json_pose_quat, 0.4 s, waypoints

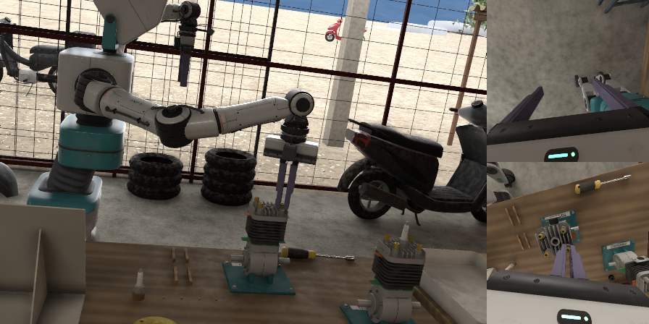R 546 -485 226, 0 0 -100, 93 -38 0, 9. L 324 299 416, 0 0 -100, 0 -100 0, 128. Base. Camera 165 -1718 638, 20 95 -24, 97 -18 14
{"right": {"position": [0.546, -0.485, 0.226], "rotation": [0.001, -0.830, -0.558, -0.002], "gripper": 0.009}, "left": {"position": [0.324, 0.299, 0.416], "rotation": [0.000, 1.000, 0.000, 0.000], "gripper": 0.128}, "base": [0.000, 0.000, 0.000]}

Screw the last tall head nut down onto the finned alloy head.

{"right": {"rotation": [0.001, -0.984, -0.178, 0.001], "gripper": 0.024}}
